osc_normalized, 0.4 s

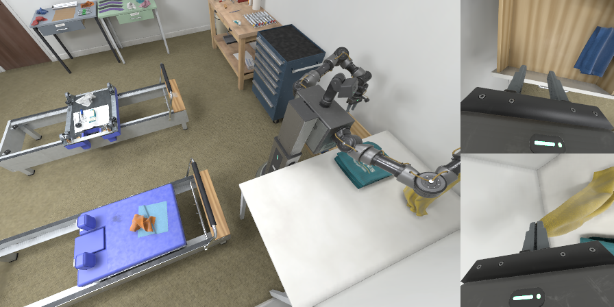R 517 -643 1168, 63 -25 -74, -76 1 -65, 3. L 547 120 911, 1 -16 -99, -100 0 -1, 43. Base. Camera -799 -627 2081, 18 51 -84, 93 -36 -2

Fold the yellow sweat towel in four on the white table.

[0.016, 0.126, 0.449, 0.042, -0.147, 0.044, 1.00, 0.000, 0.000, 0.000, 0.000, 0.000, 0.000, 0.22, 0.000, 0.000, 0.000]
